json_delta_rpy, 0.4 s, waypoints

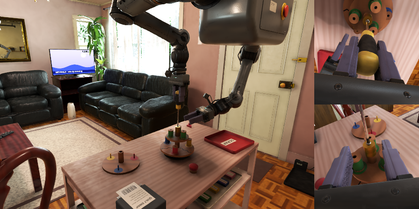R 285 -116 987, 40 88 -26, 91 -42 0, 47. L 313 -59 1103, -2 0 -100, 100 -8 -2, 28. Base. Camera -292 661 1330, 70 -66 -27, -69 -73 1

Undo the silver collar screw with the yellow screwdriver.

{"right": {"position": {"x": -0.4, "y": -0.3, "z": 0.0}}, "left": {"position": {"x": -0.3, "y": -0.5, "z": -4.4}, "rotation": {"roll": -0.5, "pitch": -0.6, "yaw": 47.7}, "grip": 0.19}}
